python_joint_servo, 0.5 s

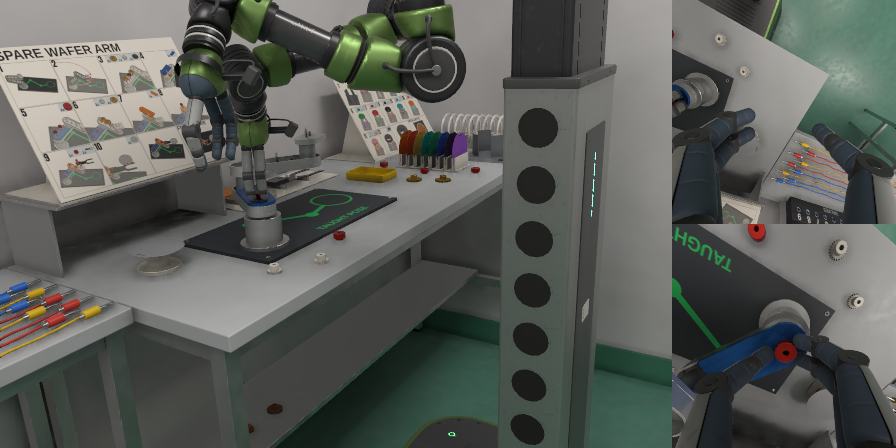R joints -64 35 47 -34 -102 -62, 371 248 112, -1 0 -100, -57 82 1, 21, tips 0 -20 145, 12 19 147, -12 18 147. L joints 39 -14 131 -38 -100 -121, 263 459 230, 0 0 -100, -36 93 0, 62, tips 0 40 146, 12 -39 146, -12 -39 147. Torso joints 816. Base. Camera -429 1112 403, 56 -77 -30, -82 -57 -6
right.servo_j([-1.122, 0.614, 0.826, -0.598, -1.787, -1.081])
right.gripper.move(0.021)
right.move_thumb(0.000, -0.020, 0.145)
right.move_index(0.012, 0.019, 0.147)
right.move_middle(-0.012, 0.018, 0.147)
left.servo_j([0.688, -0.246, 2.292, -0.668, -1.738, -2.111])
left.gripper.move(0.062)
left.move_thumb(0.000, 0.040, 0.146)
left.move_index(0.012, -0.039, 0.146)
left.move_middle(-0.012, -0.039, 0.147)
torso.move(0.816)
base.move(0.000, 0.000, 0.000)

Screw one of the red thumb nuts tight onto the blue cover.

right.servo_j([-1.113, 0.347, 1.254, -0.572, -1.199, -2.129])
right.move_index(0.012, 0.019, 0.146)
right.move_middle(-0.012, 0.020, 0.146)
left.servo_j([0.689, -0.245, 2.290, -0.668, -1.737, -2.111])
left.gripper.move(0.063)
